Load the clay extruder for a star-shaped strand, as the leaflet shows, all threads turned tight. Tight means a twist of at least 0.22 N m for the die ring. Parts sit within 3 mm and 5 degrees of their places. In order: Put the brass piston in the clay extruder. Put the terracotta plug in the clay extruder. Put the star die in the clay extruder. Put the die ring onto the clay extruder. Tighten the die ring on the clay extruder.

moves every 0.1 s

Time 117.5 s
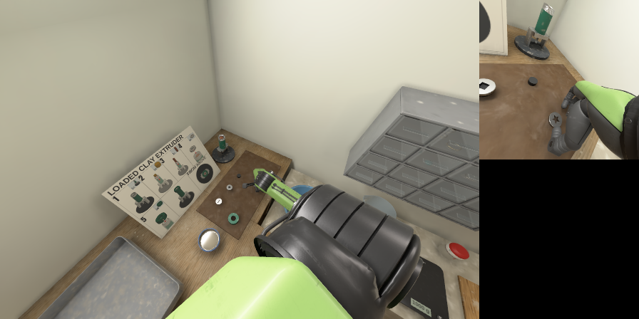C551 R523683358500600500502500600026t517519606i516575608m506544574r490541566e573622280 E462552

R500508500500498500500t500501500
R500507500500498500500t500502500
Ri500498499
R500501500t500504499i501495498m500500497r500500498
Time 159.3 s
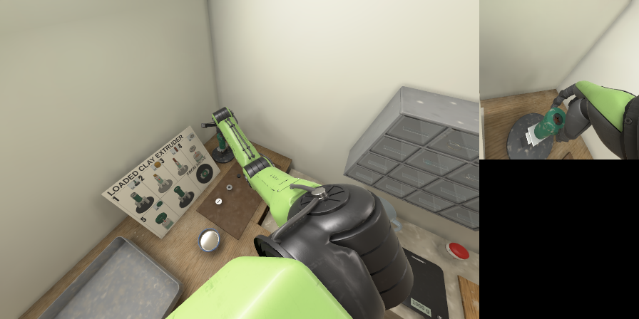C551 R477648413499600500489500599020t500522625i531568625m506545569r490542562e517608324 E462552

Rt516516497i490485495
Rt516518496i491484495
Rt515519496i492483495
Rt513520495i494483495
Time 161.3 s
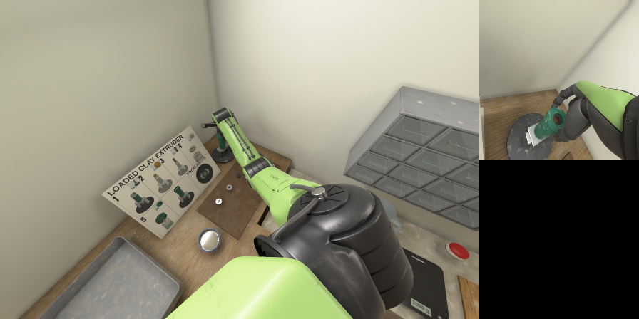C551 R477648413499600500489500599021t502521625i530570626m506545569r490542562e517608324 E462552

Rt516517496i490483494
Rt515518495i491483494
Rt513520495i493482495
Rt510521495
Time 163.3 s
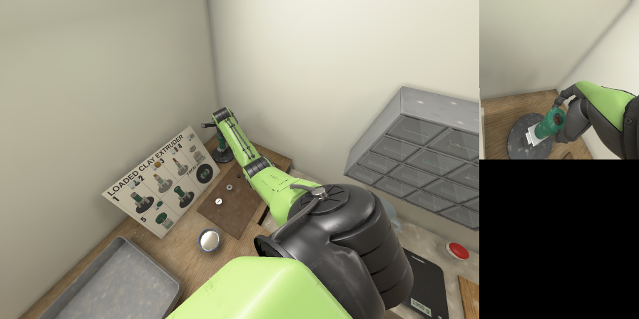C551 R477648413500600500489500599023t503519625i528570625m506545569r490542562e517608324 E462552

Rt516518496i491484495
Rt514520495i493483495
Rt512521495
Rt504501500i496501500
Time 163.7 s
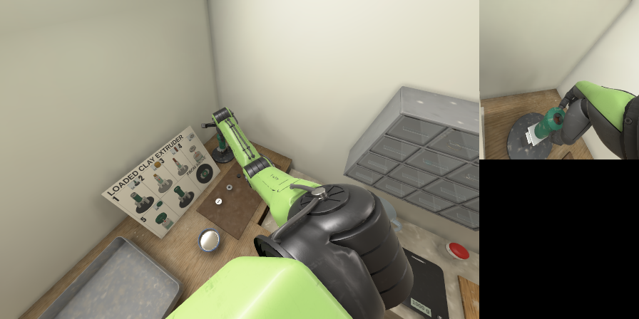C551 R477648413500600500489500599027t515516625i516572625m506545569r490542562e517609324 E462552

Rt501498500i498503500
Rt500497500i500505500
Rt497498500i504503500
Rt489500500i512500500
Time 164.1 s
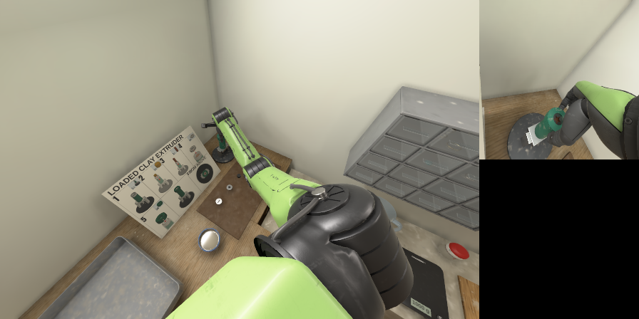C551 R477648413500600500489500599033t515513625i515577625m506545569r490542562e517608325 E462552

Rt482505500i518495500
Rt481509499i518492500
Rt489510500i510491500
Rt500514500i499487499
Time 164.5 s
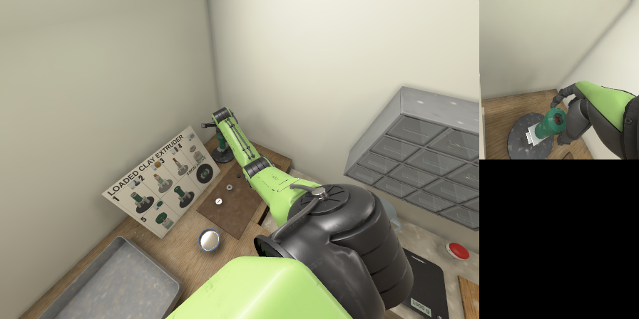C551 R477648413500600500489500599022t494520624i536570625m506545569r490542562e517608325 E462552

Rt510518500i491483497
Rt513519499i490482495
Rt516513500i491485495
Rt516512500i490485495
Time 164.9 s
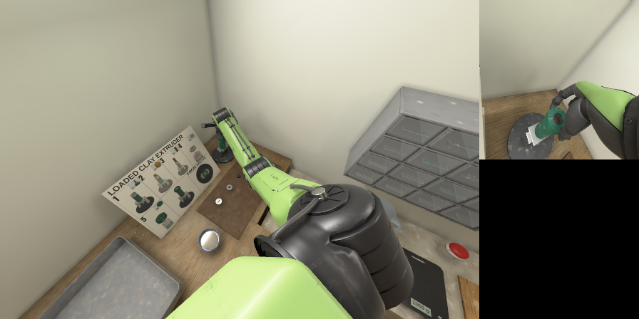C551 R477648413499600500489500599015t497525625i534566625m506545569r490542562e517609325 E462552

Rt516512499i489485495
Rt516514498i489485495
Rt516515496i490485494
Rt516517496i491484494
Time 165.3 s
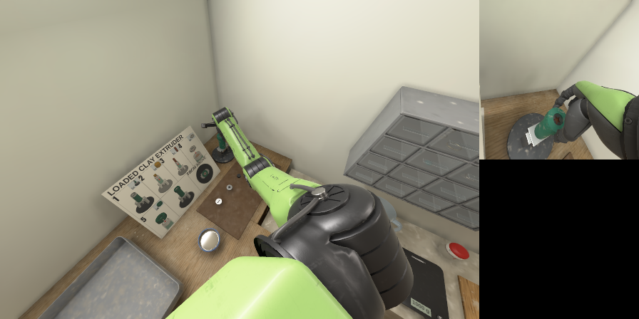C551 R477648413499600500489500599023t504519625i526570626m506545569r490542562e517608324 E462552

Rt515519495i492483494
Rt513520495i494482495
Ri496482495
Rt502499499i497502500
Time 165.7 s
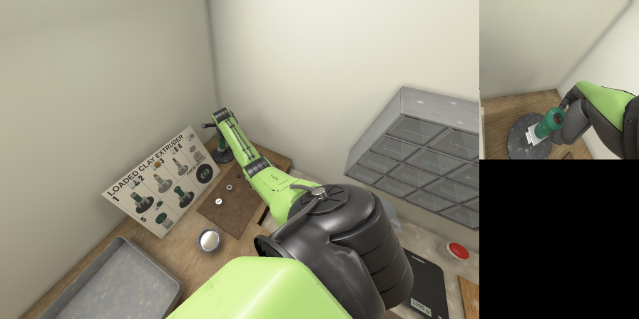C551 R477649413500600500489500599027t516517625i515572625m506545569r490542562e517609324 E462552

Rt500496499i499505500
Rt498496500i502505500
Rt491499500i508502500
Rt484503500i516498500
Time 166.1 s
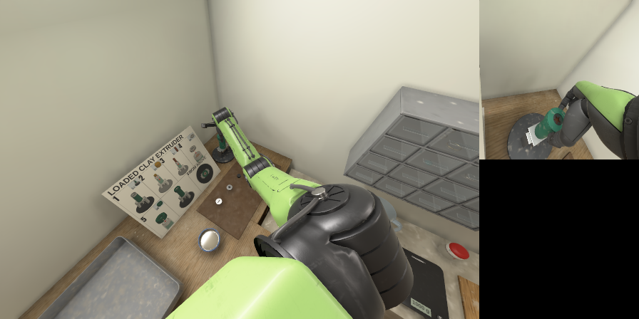C551 R477648413500600500489500599033t513513624i517577625m506545569r490542562e517608325 E462552

R500501500t480508500i519493500
Rt485510500i514491500
Rt496512500i504489499
Rt507516500i494485497
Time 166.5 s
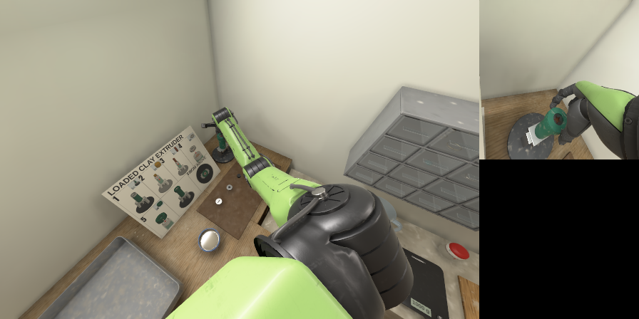C551 R477648413500600500489500599019t494522624i536568625m506545569r490542562e517608325 E462552

Rt513519499i490482495
Rt516513500i490484496
Rt516512500
Rt517512499i490485495
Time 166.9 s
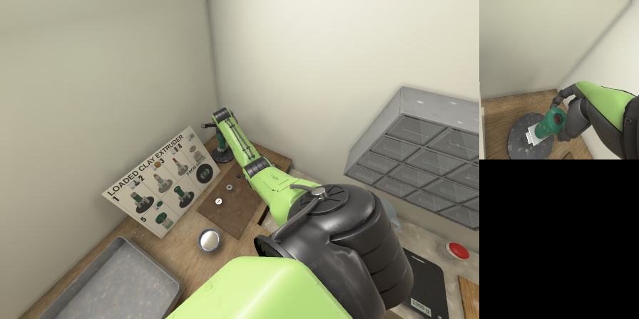C551 R477648413499600500489500599018t498523625i533568625m506545569r490542562e517608324 E462552

Rt516514498i490484495
Rt516515497i489484494
Rt516516496i490484494
Rt515518496i490483495
